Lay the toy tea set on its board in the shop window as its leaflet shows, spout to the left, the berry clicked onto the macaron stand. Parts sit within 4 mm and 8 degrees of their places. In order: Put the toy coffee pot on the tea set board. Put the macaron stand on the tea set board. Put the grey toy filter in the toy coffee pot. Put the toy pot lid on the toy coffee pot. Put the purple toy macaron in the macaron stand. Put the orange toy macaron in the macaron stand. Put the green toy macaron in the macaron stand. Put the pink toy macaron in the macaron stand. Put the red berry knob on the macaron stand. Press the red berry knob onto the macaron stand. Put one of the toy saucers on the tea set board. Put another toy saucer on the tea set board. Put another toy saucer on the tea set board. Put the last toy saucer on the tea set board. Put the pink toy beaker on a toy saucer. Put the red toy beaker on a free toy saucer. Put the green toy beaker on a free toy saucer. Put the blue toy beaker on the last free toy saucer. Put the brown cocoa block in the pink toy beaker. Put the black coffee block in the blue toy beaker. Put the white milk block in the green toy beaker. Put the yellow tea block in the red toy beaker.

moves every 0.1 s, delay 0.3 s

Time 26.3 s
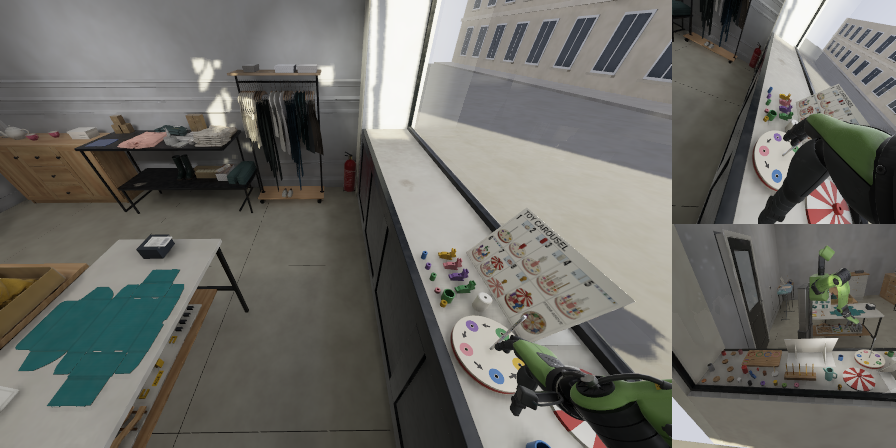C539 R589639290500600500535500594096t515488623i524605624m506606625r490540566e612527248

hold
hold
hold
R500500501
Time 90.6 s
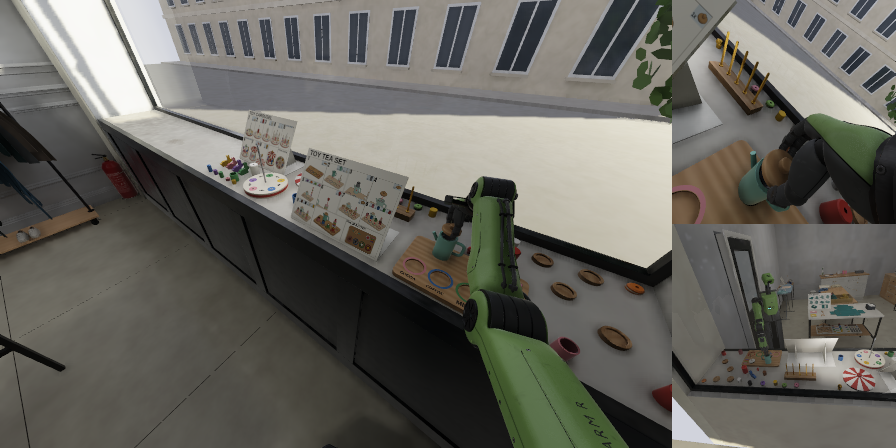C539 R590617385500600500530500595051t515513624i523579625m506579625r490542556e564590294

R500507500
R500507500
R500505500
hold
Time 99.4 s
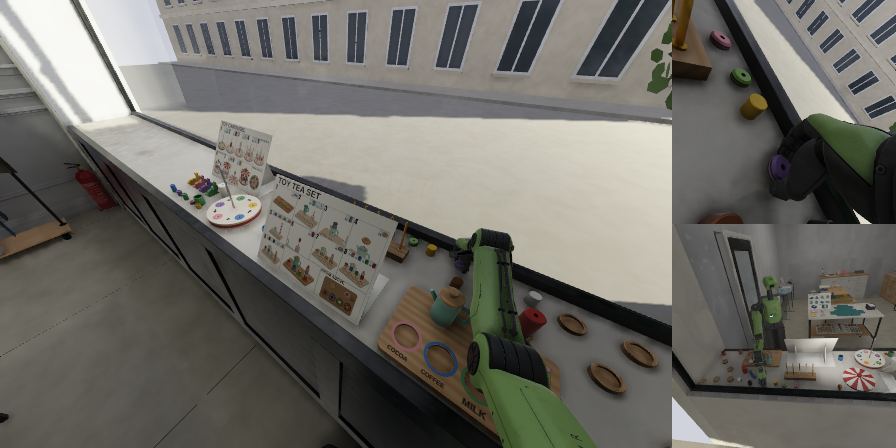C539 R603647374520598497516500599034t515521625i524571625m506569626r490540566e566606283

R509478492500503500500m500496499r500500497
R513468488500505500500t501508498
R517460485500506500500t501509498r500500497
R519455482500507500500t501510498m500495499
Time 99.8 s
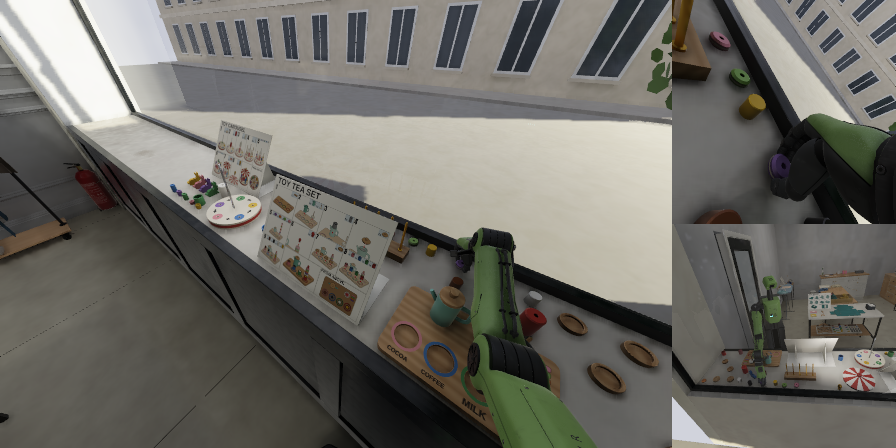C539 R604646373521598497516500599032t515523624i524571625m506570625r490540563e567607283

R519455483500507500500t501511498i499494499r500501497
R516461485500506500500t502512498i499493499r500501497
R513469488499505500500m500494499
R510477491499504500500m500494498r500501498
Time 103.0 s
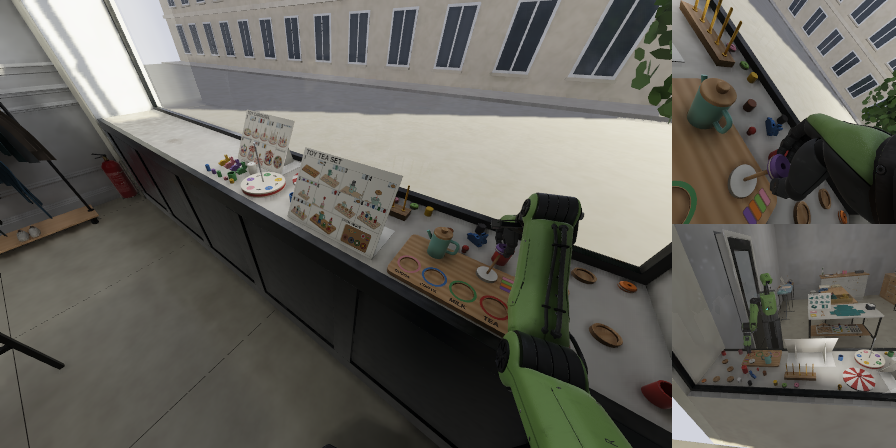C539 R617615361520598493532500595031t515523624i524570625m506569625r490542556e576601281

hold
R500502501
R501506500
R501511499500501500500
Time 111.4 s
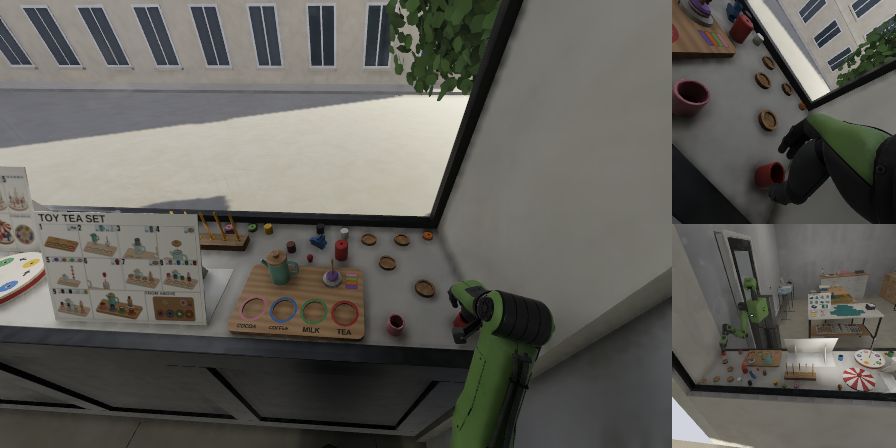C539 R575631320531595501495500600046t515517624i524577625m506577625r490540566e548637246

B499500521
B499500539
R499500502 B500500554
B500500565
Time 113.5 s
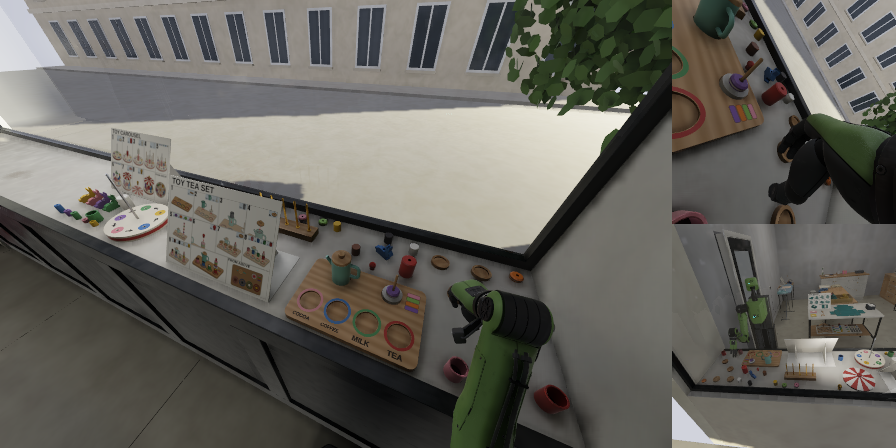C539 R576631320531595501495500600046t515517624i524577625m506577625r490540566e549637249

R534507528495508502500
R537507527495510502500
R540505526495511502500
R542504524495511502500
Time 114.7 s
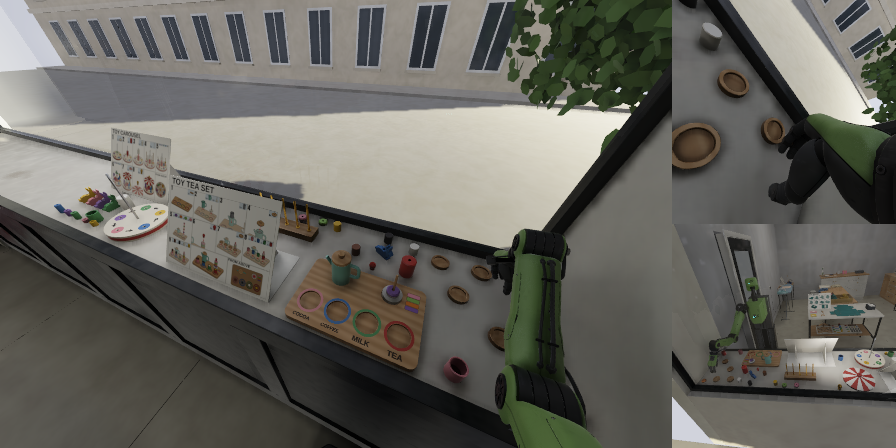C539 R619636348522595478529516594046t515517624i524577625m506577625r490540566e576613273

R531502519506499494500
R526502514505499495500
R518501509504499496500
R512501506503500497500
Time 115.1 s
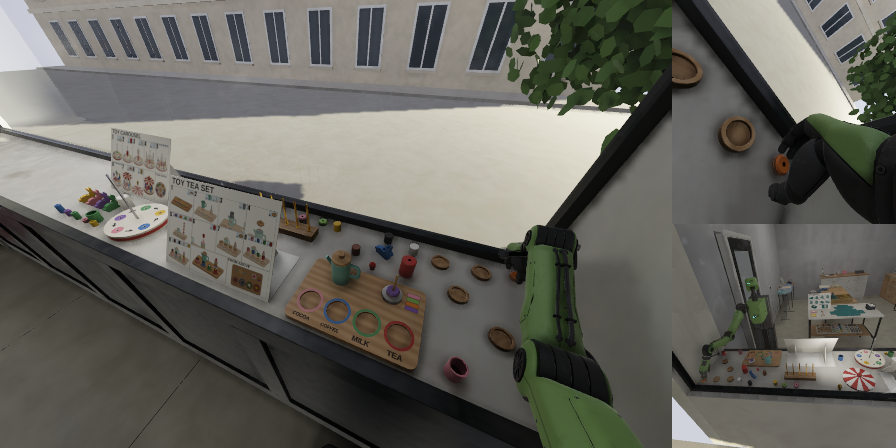C539 R635638358527595485531507595046t515517624i524577625m506577625r490540566e581602278

R506500504
R503500502501500499500
hold
R500500500
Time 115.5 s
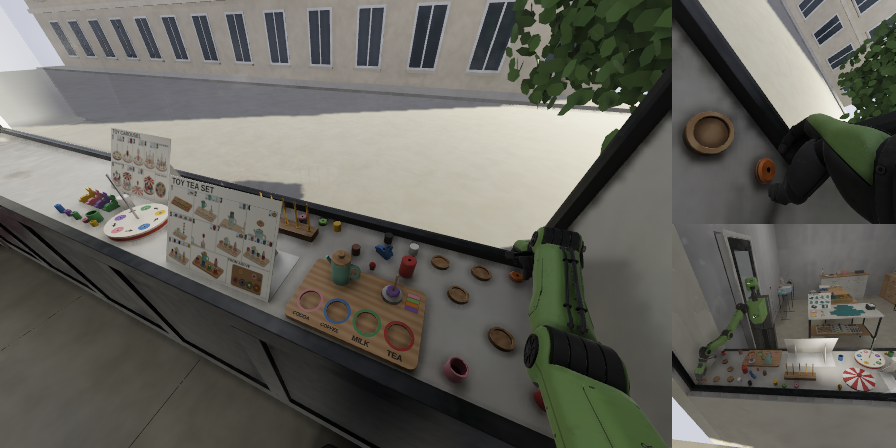C539 R642638362531594489530501595046t515517624i524577625m506577625r490540566e584595281

hold
hold
R500506500
R500512500
R499516500
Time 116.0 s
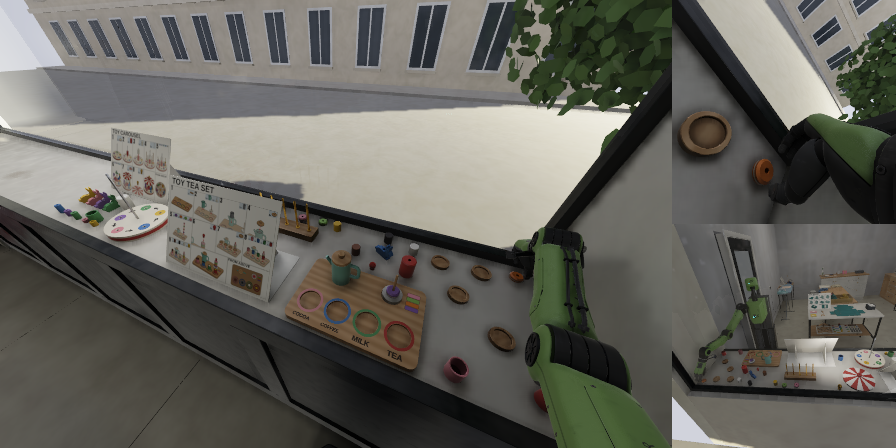C539 R642638362532594490530500595046t515517624i524577625m506577625r490540566e584595281

R499517501
R499515501500500500500
R500510501
R500505500
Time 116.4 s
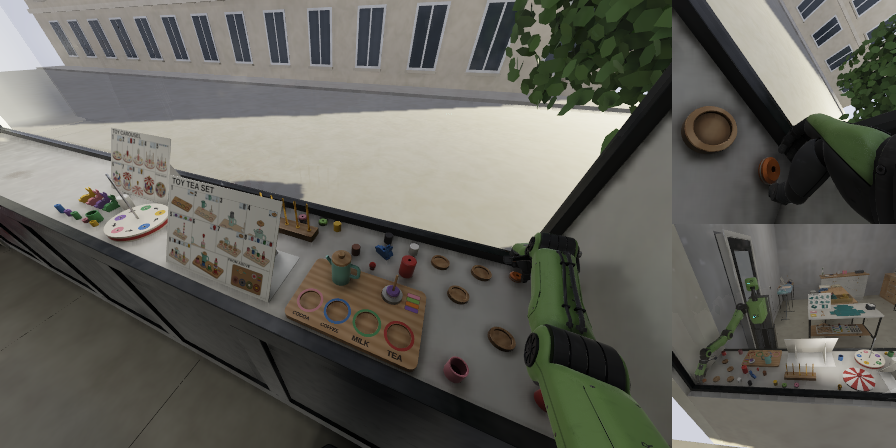C539 R642643362532594490530500595046t515517624i524577625m506577625r490540566e584595281

R499502500
hold
R500500500500500500500
R500500500
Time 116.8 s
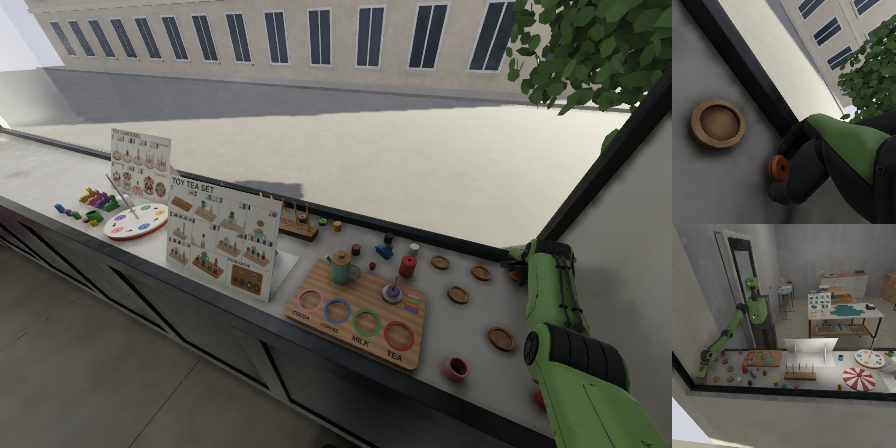C539 R642647362532594490530500595046t515517624i524577625m506577625r490540566e584594281

hold
Rt500504500i500496500m500496500
Rt500505500i500495500m500495500
hold
Rt500504500i500495500m500495500
Rt500504500i500496500m500495500
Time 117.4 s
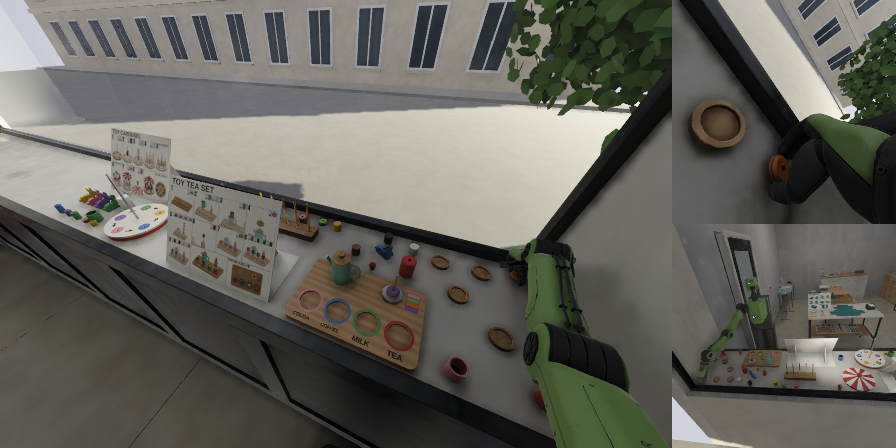C539 R642647362532594490530500595042t515518624i524576625m506575625r490540566e584594281

Ri500496500
Rt500501500i499500500m500499500
Rt501506499i499498500m500498499r500500499
Rt501512497i499496499m500496498r500500497
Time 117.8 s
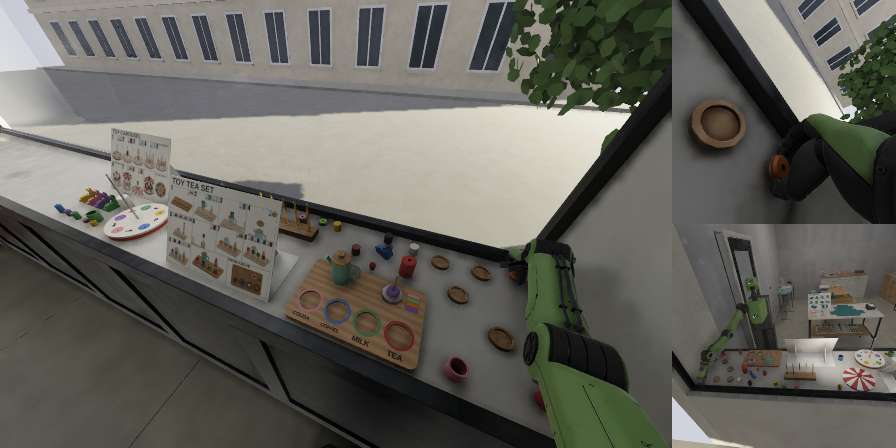C539 R642647362532594490530500595033t515522625i524571625m506570625r490540566e584594281

Rt501513497i499494499m500495498
R500499500t501513497i499493498m500493498r500500497
R497493500r500500497
R493486501
R481482501500498500500r500500497
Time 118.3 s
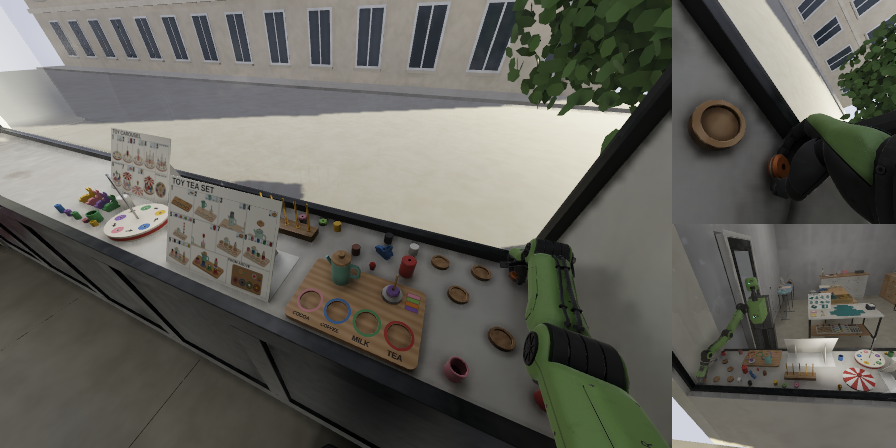C539 R642647362532594490530500595032t515524624i524571625m506570625r490541563e584594281

R470481501500496500500
R458483500500493500500i500493499r500501497
R453484501500492500500
R449485501500490500500
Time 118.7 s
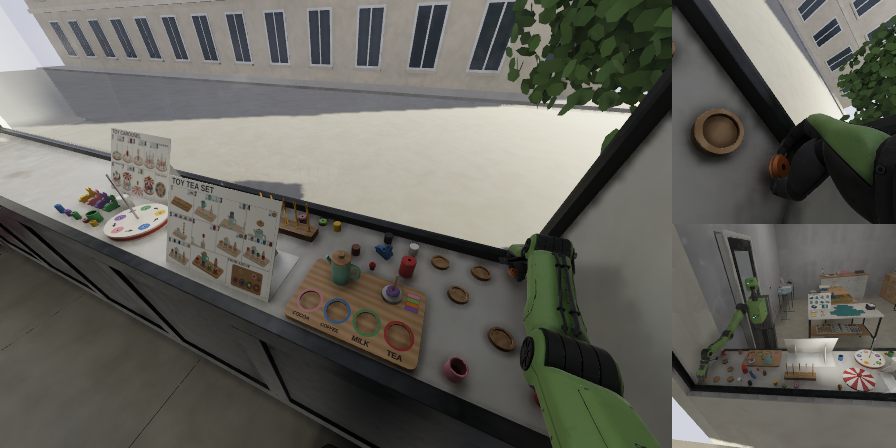C539 R639642362532594491529500596031t515524624i523570625m506569625r490541560e582598280

R450484502499489500500t500512497r500501498
R449484503499488500500
R450484505499488500500
R452484511500487500500
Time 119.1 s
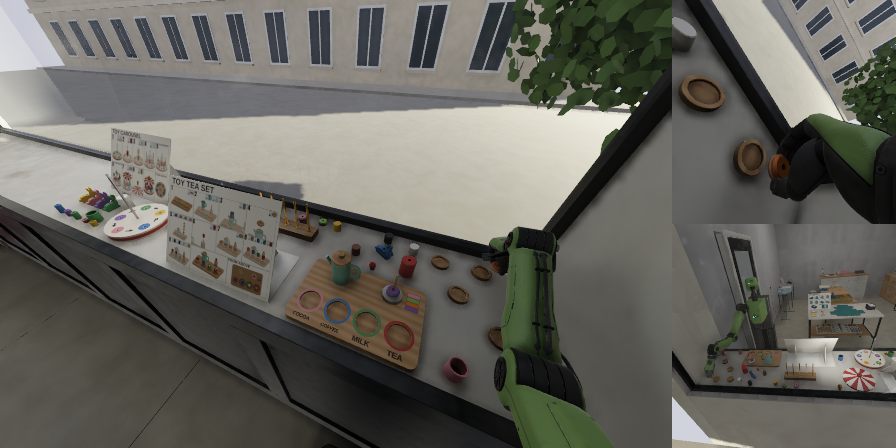C539 R620636363533594495518499598031t515524624i524570625m506569625r490542557e574609277

R455483519500487500500
R458481528500487500500
R461482532499487500500
R464482534500488500500
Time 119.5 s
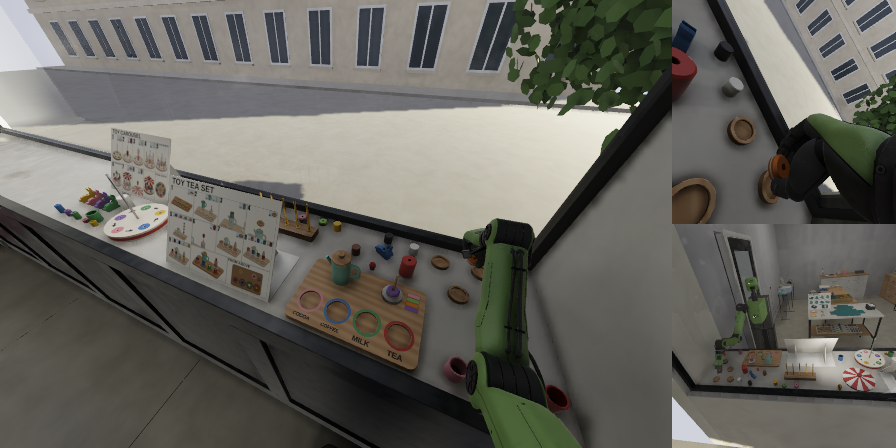C539 R600629365534594500500500600031t515524624i524570625m506569625r490542556e565613279

R466483532500490500500
R470485528500492501500
R474487524500494500500
R480490518501495500500
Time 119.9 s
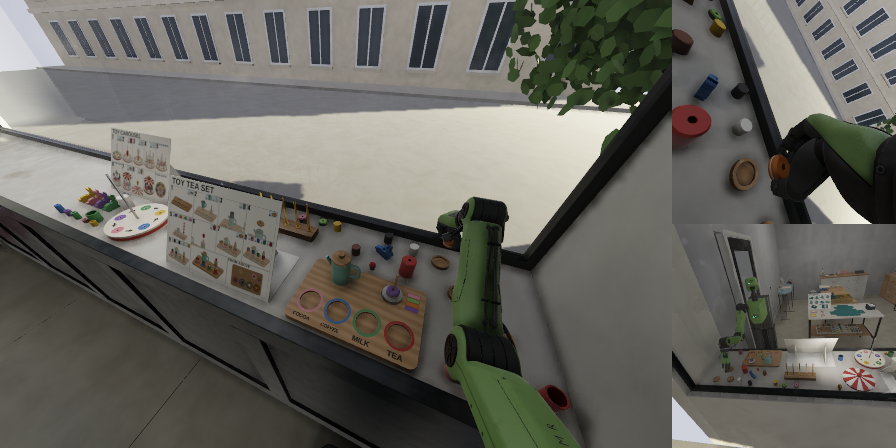C539 R585622378533594506482500598031t515524624i524570625m506569625r490542556e557604288

R486493512501497500500
R493497506
R497499502
hold
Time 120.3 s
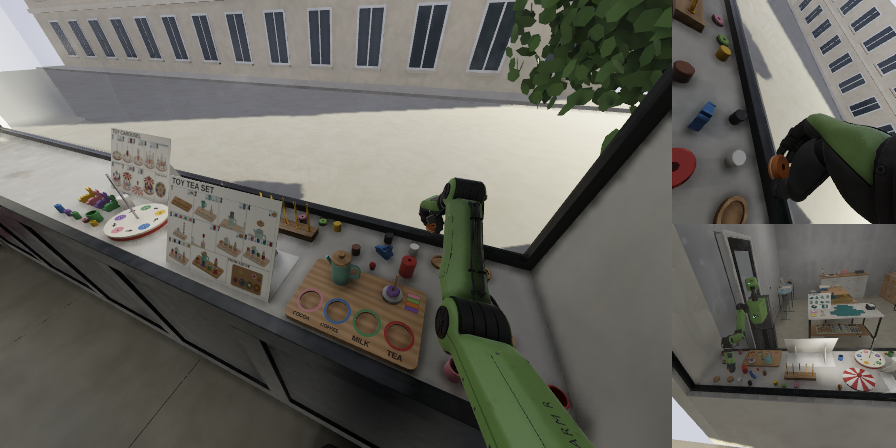C539 R574616388532594509472500596031t515524624i524570625m506569625r490542556e553594295

R499499500500500500500
R499500500 B500500499
B500500491
B500500475
R502500499 B500500457
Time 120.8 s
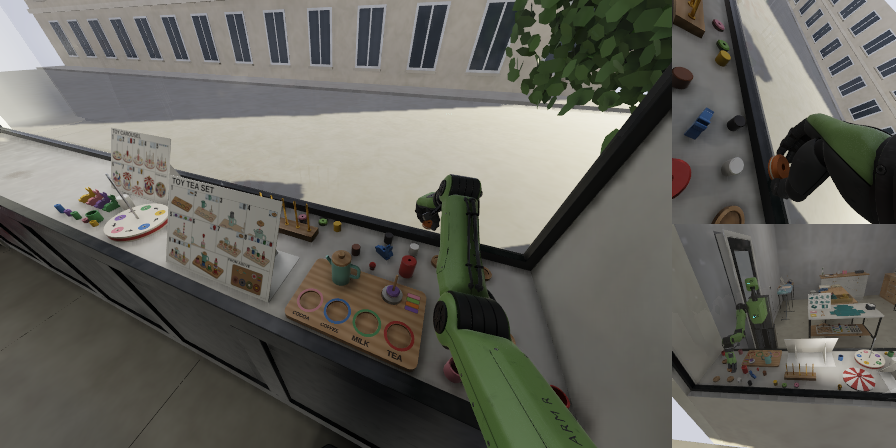C539 R572615390532594510471500596031t515524624i524570625m506569625r490542556e552592296

B500500443
R502499498 B500500434
B500500430
B500500432
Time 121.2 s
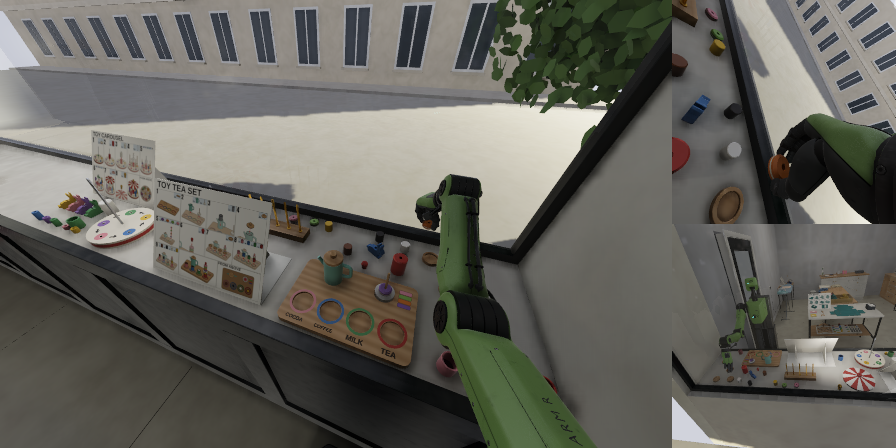C539 R573615390532594510471500596031t515524624i524570625m506569625r490542556e553592295

Rt502512498r500501500 B500500440
B500500453
B500500468
R499500501 B499500486
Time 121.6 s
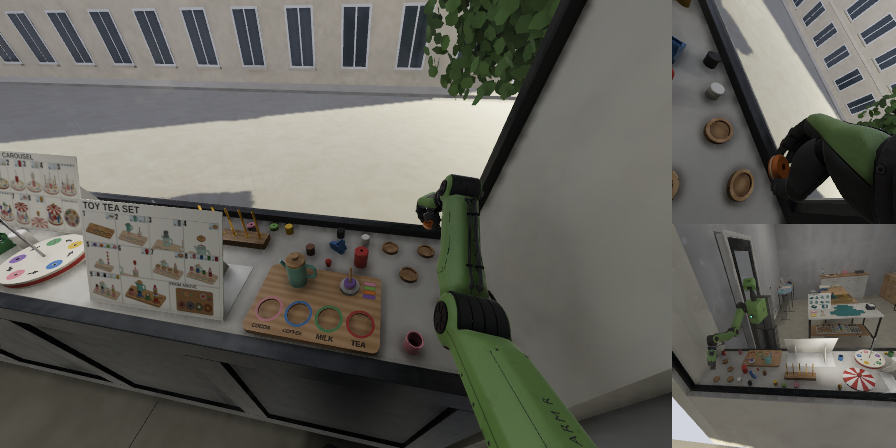C539 R573615389532594510471500596031t515524624i524570625m506569625r490542556e554593294

R498500502 B493500497
R498500501 B481500502
B467500501
B454500501
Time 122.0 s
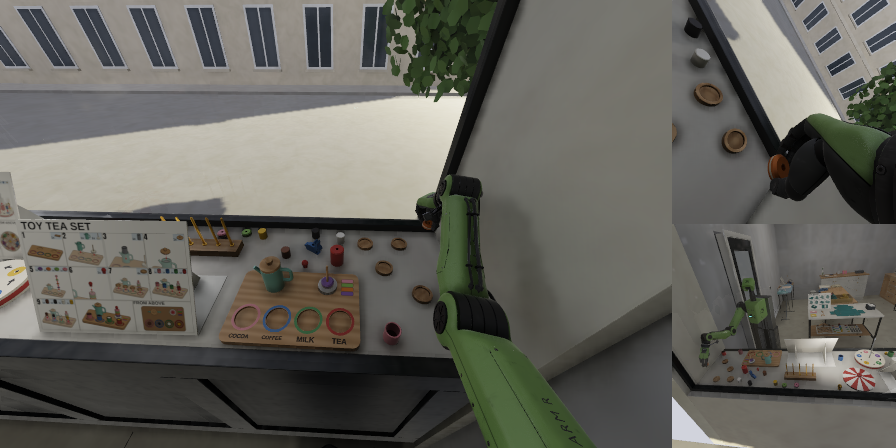C539 R572615389532594510471500596031t515523624i524570625m506569625r490543556e552593296

Rt500510498m500497499 B445500500
Rt500508499i498494499m500498500 B439500500
B436500500
B435500500
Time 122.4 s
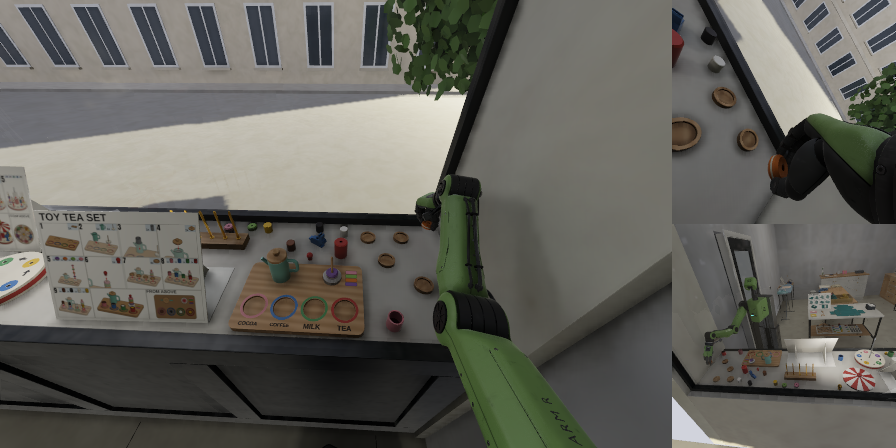C539 R572616389531594510471500596030t515524624i525570625m506567625r490543556e552592295

Rt501508498 B439500500
B446500500
B457500500
B469500500
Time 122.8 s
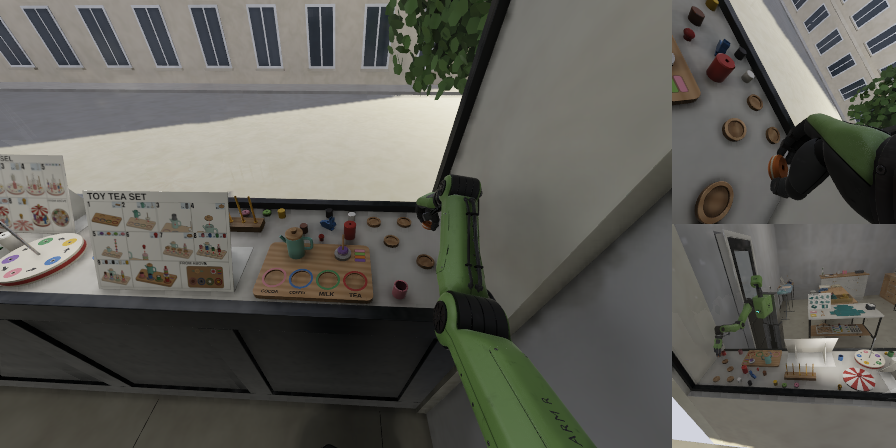C539 R572615390532594510471500596030t515524625i524570626m506567625r490543556e552592295

B483500500
B494500505
B500500517
B501500535
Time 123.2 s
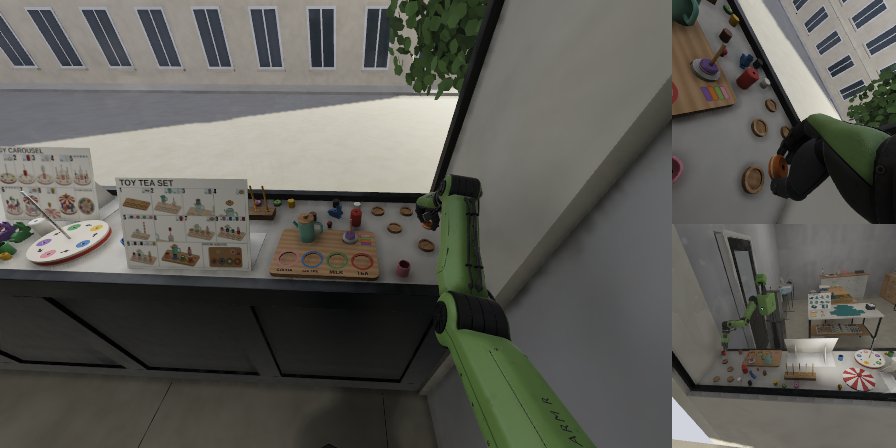C539 R572615390532594510471499596030t515524624i524570626m506567625r490543556e553593297

R498500502 B501500551
R496499501 B500500563
B500500568
B500500568
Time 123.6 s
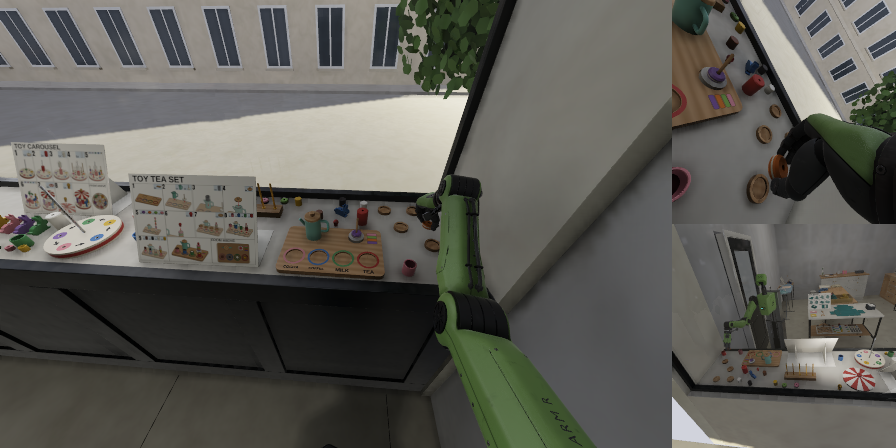C539 R572616390531594510471500596030t515524624i524570626m506567625r490543556e551592295

B500500561
B500500549
B500500532
R501499499 B500500514
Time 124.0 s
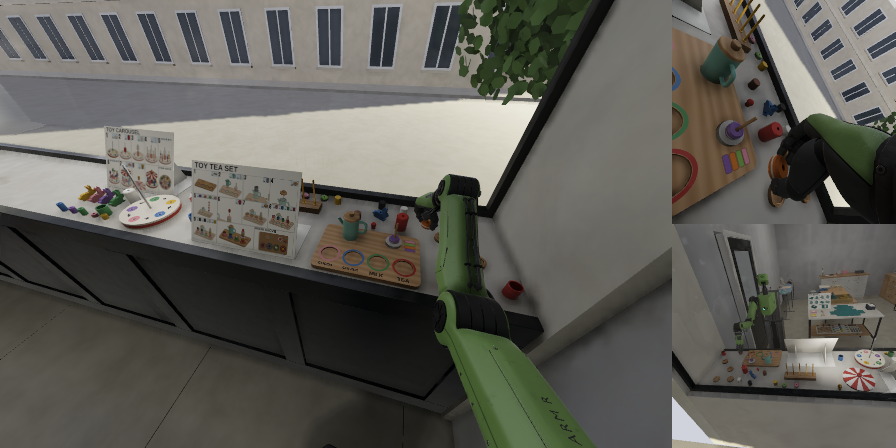C539 R572615390531594510471500596030t515524624i524570626m506567625r490543556e552592296

R502500498
R502500498
hold
hold
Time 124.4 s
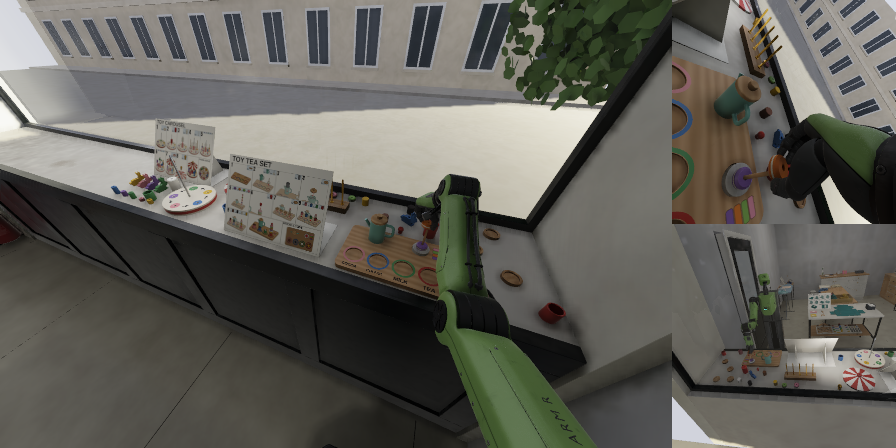C539 R572615390532594510471500596030t515524624i524570626m506567625r490543556e552592296

hold
R500500500502498498500
R500500499504496496500
R499501498506494494500
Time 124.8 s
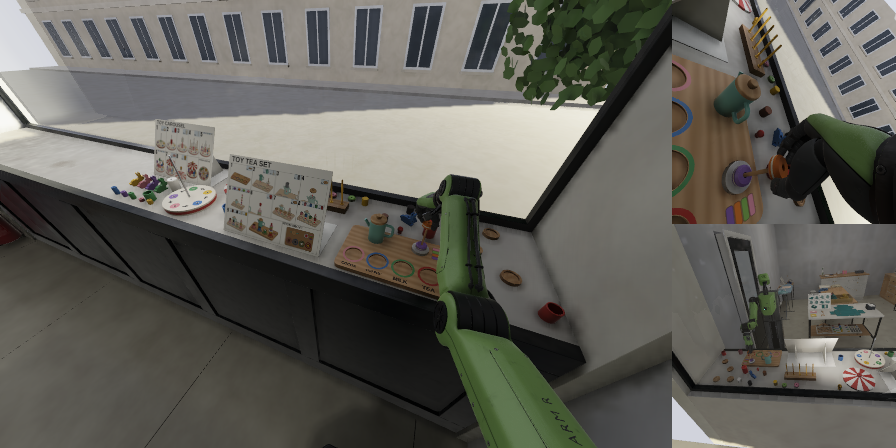C539 R572615390532594510471500596030t515524624i524570626m506567625r490543556e552592296

R498501498507493492500
R498502497508493492500
R499501498507495493500
R500501498505496495500
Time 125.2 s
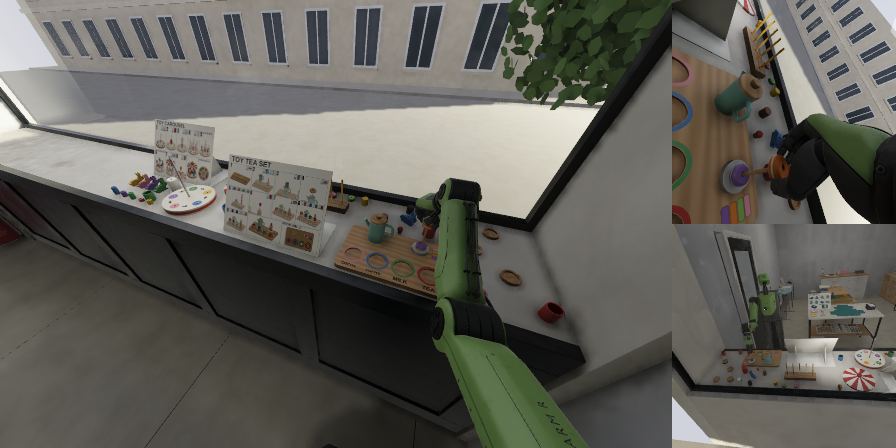C539 R572615390536592516466497594030t515524624i524570626m506567625r490543556e551596294

R500500499504498496500
R500501499502499498500
R500500500
hold
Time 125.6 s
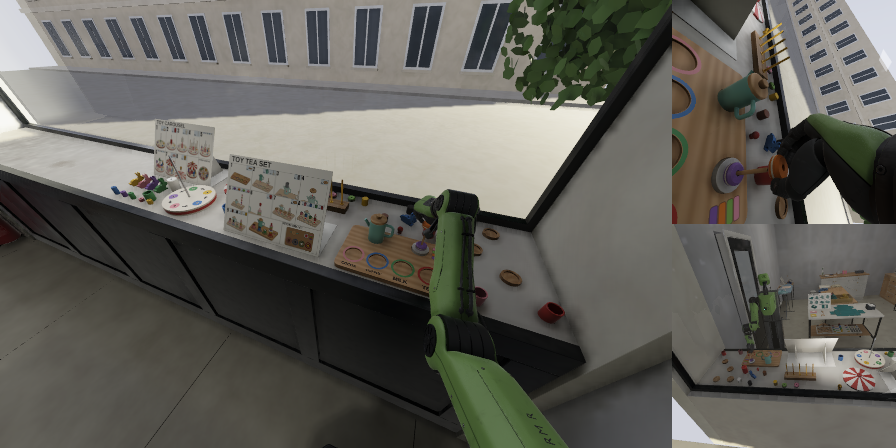C539 R572615389543586528458491590030t515524624i524570626m506567625r490543556e549603290

hold
R500505500
R500509500t500507498i500494498m500499499
R500511500
R500510500
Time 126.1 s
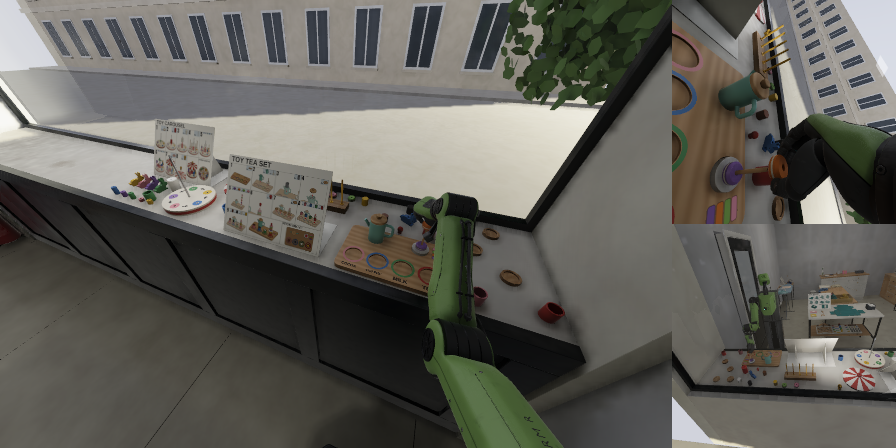C539 R572616389544585530457490590030t515524624i524570626m506567625r490543556e548605289

R500514500
R500519500
R500523500
R500523500
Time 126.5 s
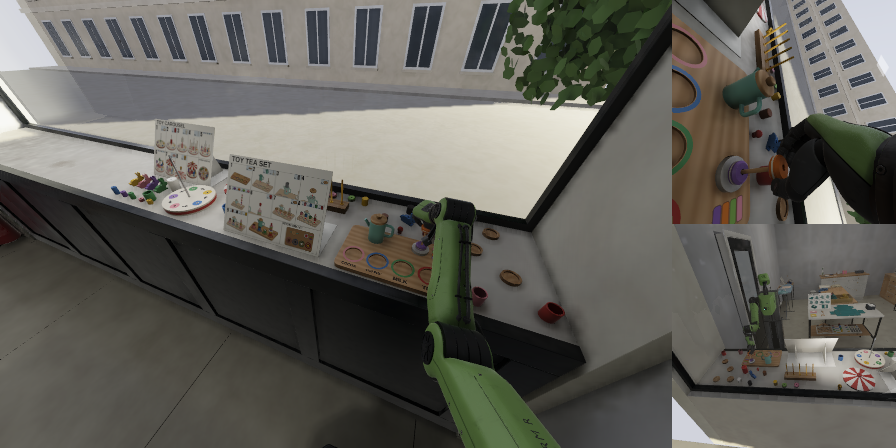C539 R572620389544585530457491590030t514524624i524570625m506568625r490543556e548606289

R500520500501500500500
R500516499
R500509499
R500503500500500500500
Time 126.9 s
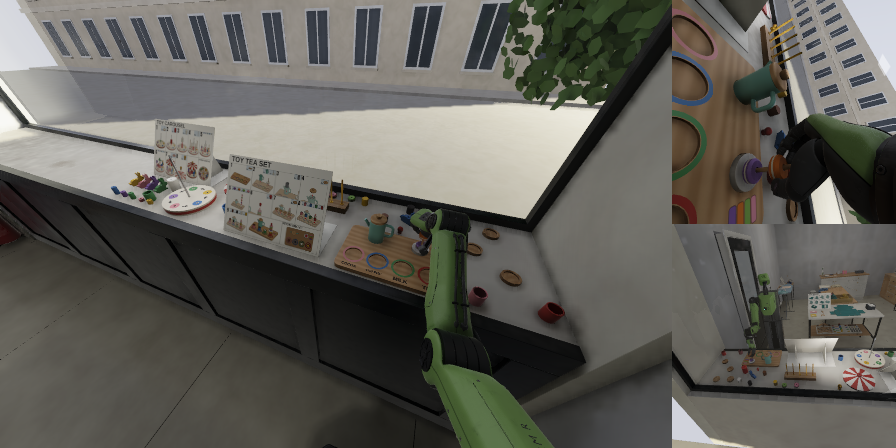C539 R572628389544585530457491590030t514524624i525570625m506568624r490543556e547609287

hold
Rt502508499
Rt501506499i499496499m500499500
R500499500t500502500i500499500
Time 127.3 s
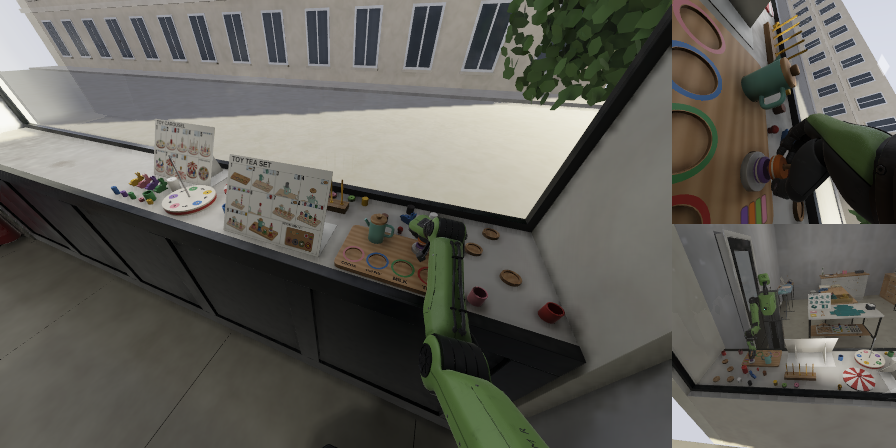C539 R572633389545584530458490590030t514524624i525570625m506568624r490543556e547610285

Rt500499500i500501500m500501500
Rt500498500i500502500m500502500
Rt500497500i500503500m500504500
Rt500496500i500504500m500505500
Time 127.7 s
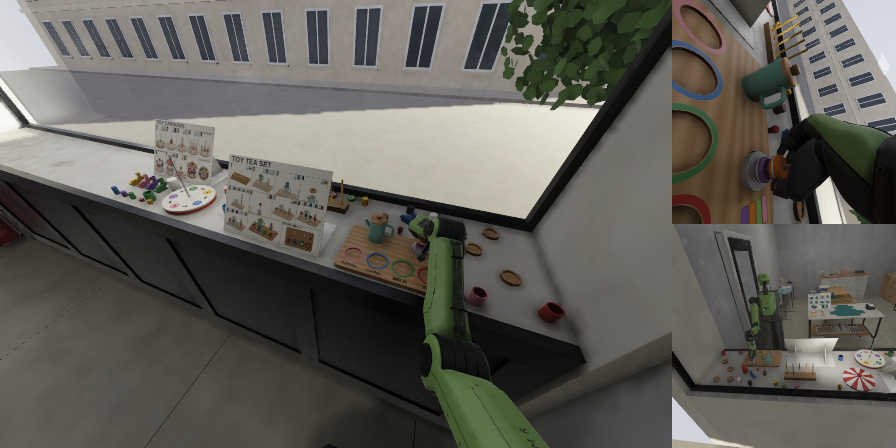C539 R572633389545584530458490590031t514524624i525571625m506568625r490543556e547610285

Rt500494500i500505500m500508500r500498504
Ri499504500r500499505
Rt501496500i499503500m500505500r500499505
Rr500499506
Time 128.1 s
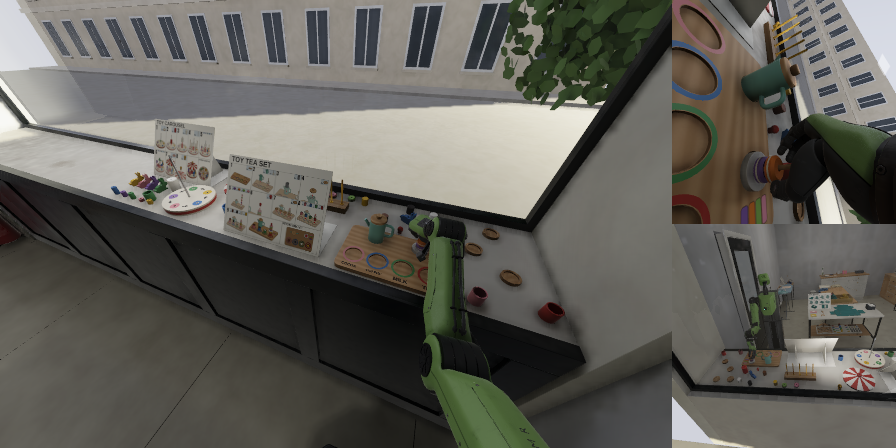C539 R572633389545584530458490590037t514521624i525574625m506571625r490543556e547610285

hold
Rr500499504
R500498500
R500492500r500500502
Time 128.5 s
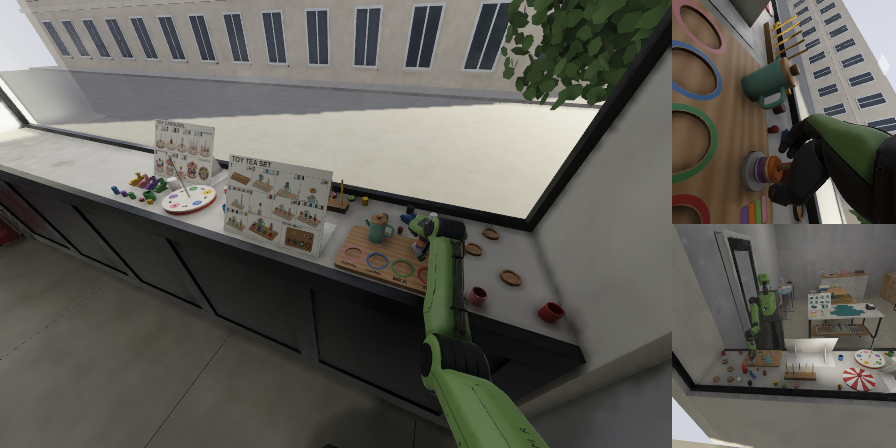C539 R572633389545584530458490590048t515515624i524578625m506578625r490541562e547610285

R500484501
R500473501499500501500
R502466500498501502500
R511469500496506505500
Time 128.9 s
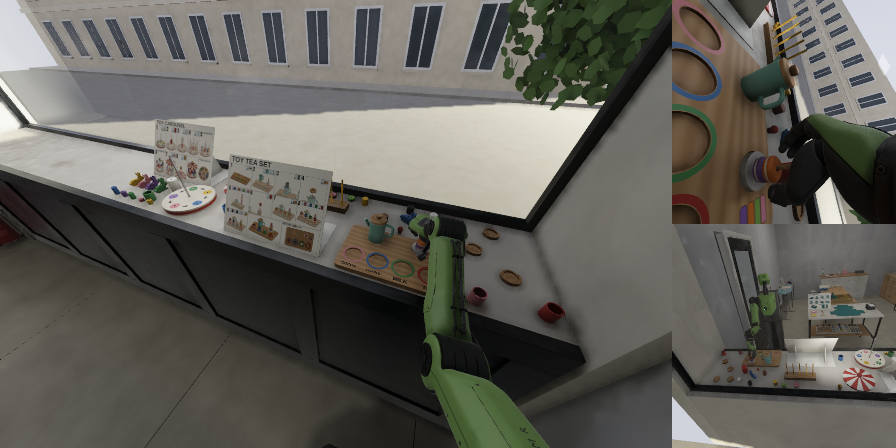C539 R572631389544584530457490590048t515515624i524578625m506579625r490540566e547610286

R522478501494510507500
R529490501493512508500
R530498501494513508500
R530503500495514508500
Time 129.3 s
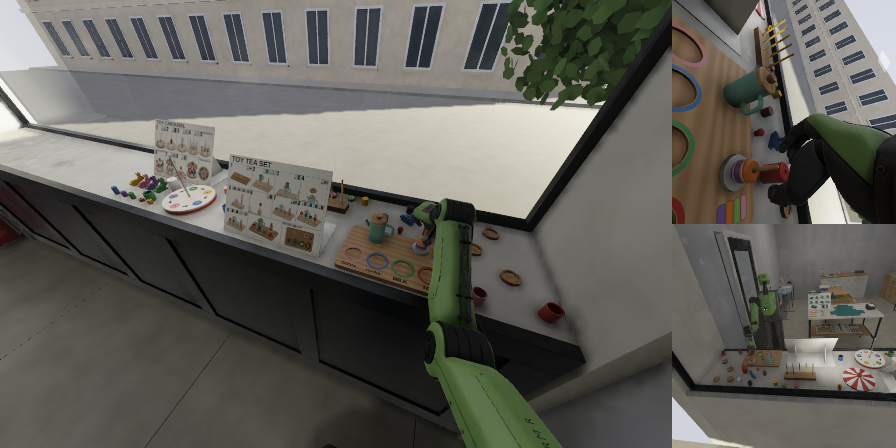C539 R574620389542587526461491592049t515515624i524578625m506579625r490541566e550604290

R529502501495514508500
R528502500496514508500
R528502500497513507500
R524503500498509504500
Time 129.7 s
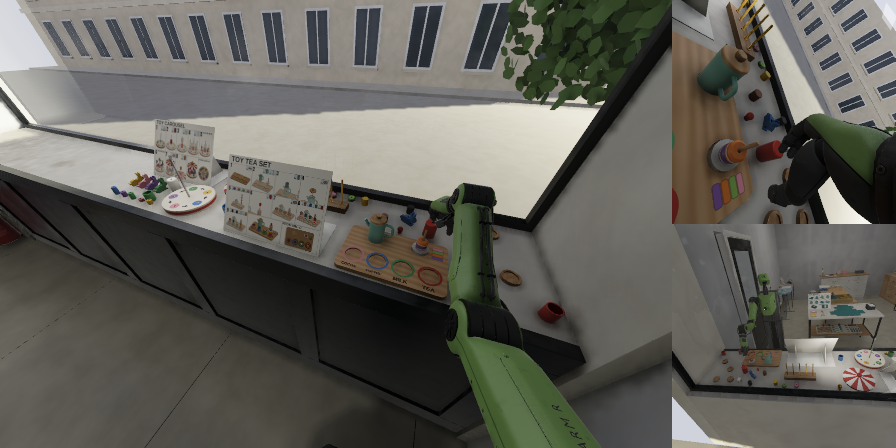C539 R585618389535593511479496598049t515515624i524578625m506579625r490541566e558594293

R518501500500505501500
R509501499
hold
R500500500500500500500
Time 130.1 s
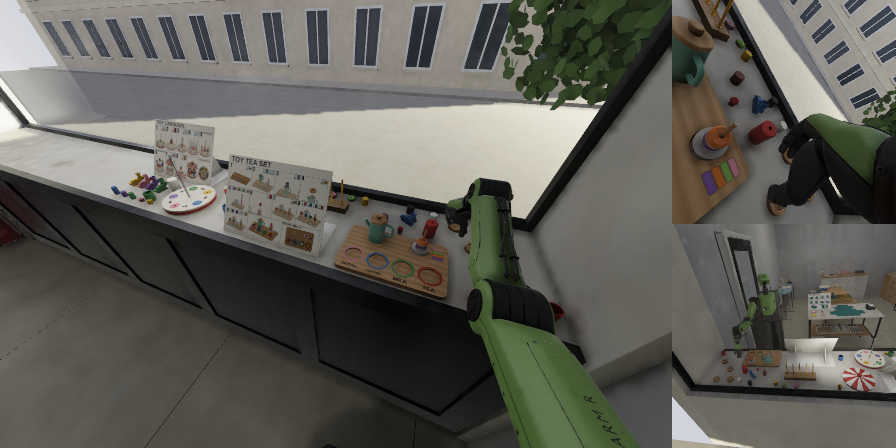C539 R596619388527596501497500600049t515515624i524578625m506579625r490541566e565584296

hold
hold
B501500501
B507500508
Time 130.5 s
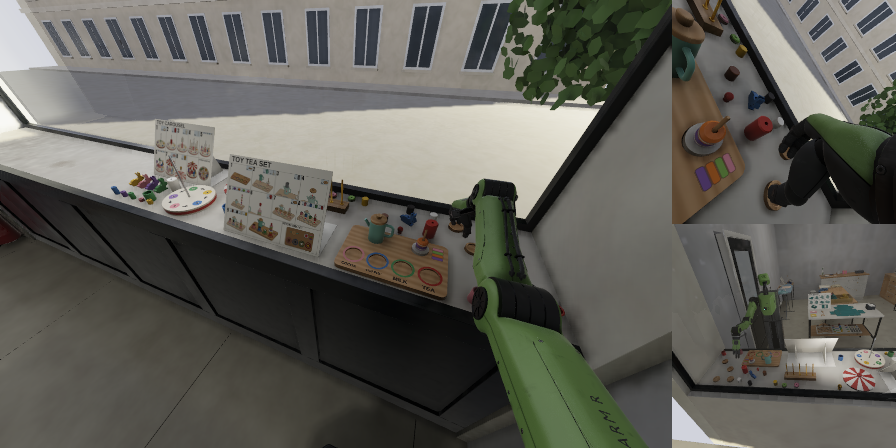C539 R599619388527596500499500600049t515515624i524578625m506579625r490541566e566583296

B519500521
B532501538
R499503506 B545502552
B555503563
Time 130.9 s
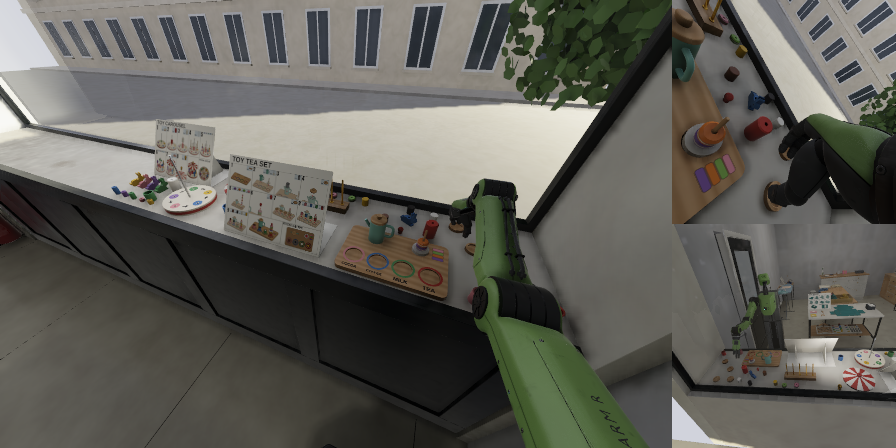C539 R599619388528596501499500600049t515515624i524578625m506579625r490541566e566583296

B562504569
B565504573
R499500501 B565504572
B561504569
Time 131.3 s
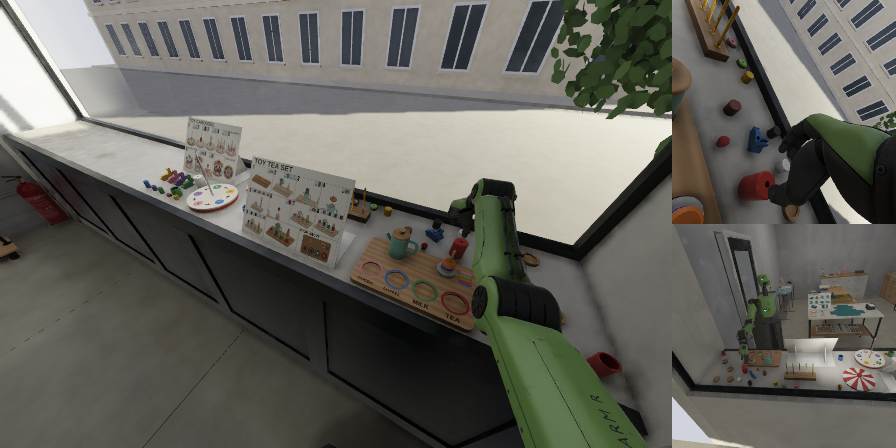C539 R598619389527596501498500600049t515515624i524578625m506579625r490541566e565583296

B555504563
B546503552
R499498497 B535502537
R500498496 B522501522
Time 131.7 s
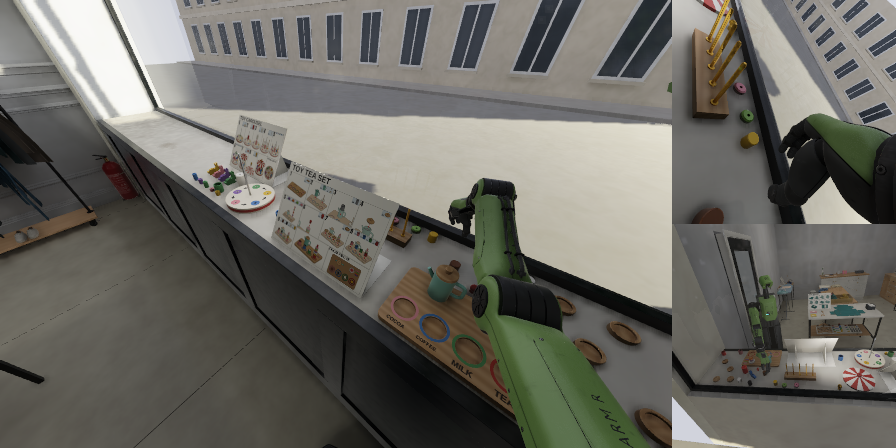C539 R598620389527596500498500600049t515515624i524578625m506579625r490541566e565582296

hold
R501497496
hold
hold
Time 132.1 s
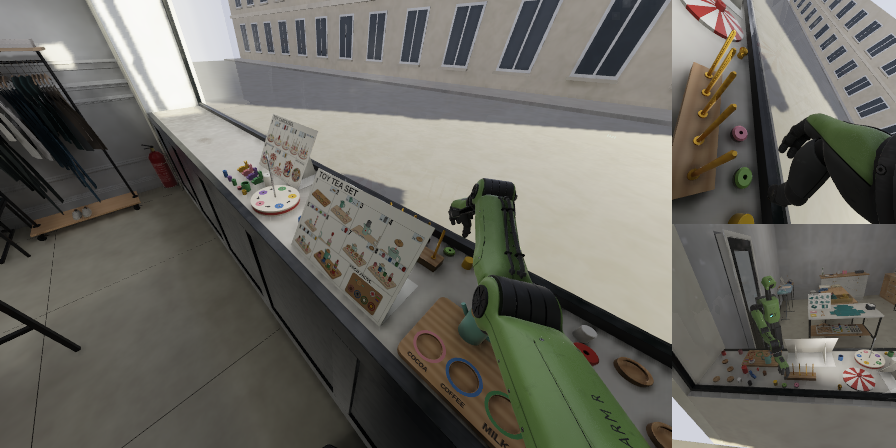C539 R599620388527596500499500600049t515515624i524578625m506579625r490541566e566583295

hold
hold
hold
hold
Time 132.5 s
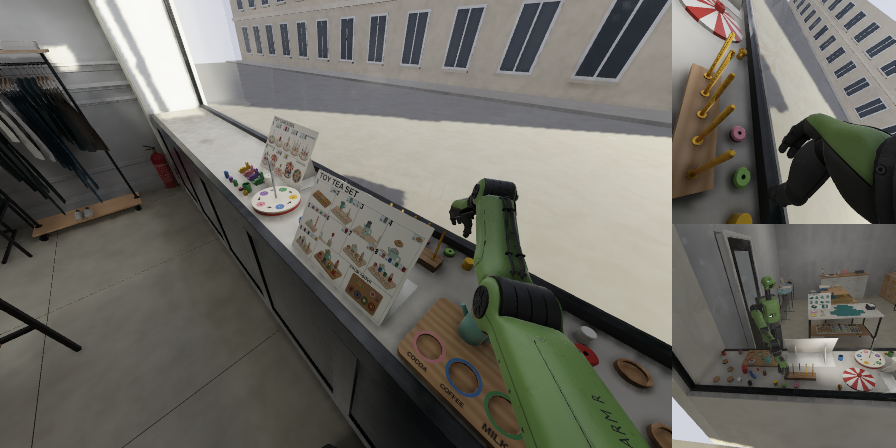C539 R599619389528596501499500600049t515515624i524578625m506579625r490541566e566583296

R500500499
R500506500e500506500
R500515501e500514500
R500523500e500522500
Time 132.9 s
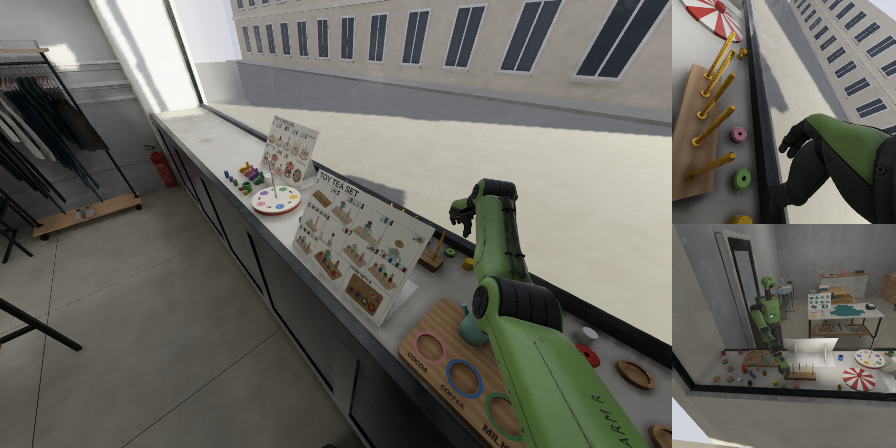C539 R599619388528596500499500600049t515515624i524578625m506579625r490541566e566583296

R500526500e500524500
R500526500e500523500
R500525500e500522500
R500521500e500521500
